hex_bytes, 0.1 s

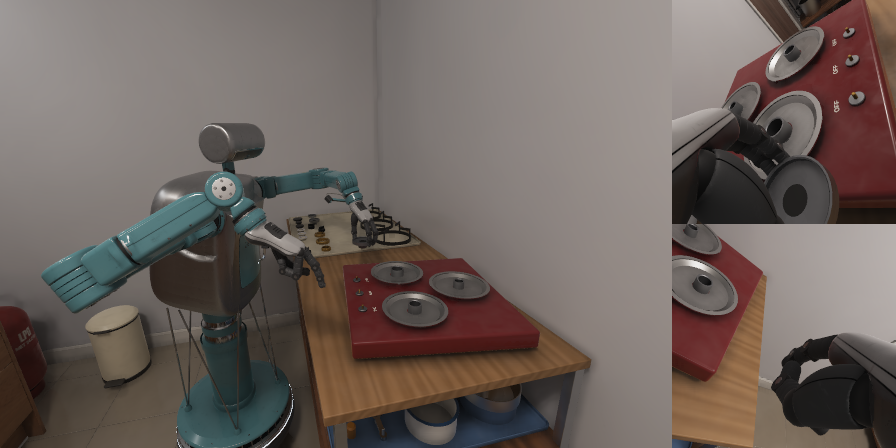R -109 297 572, 0 100 0, 97 0 -24, 0, tips 32 78 95, 29 110 121, 5 40 64. L 76 384 1065, -1 100 1, -59 -1 81, 70, tips 15 -4 125, 21 -88 126, 4 -88 126. Base. Camera 529, -1 29 96, 100 5 0

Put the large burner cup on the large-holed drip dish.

800800800800800800FFF8008008008008008008008008008056CD8068008077C66DD800800800800800800800800800800800800
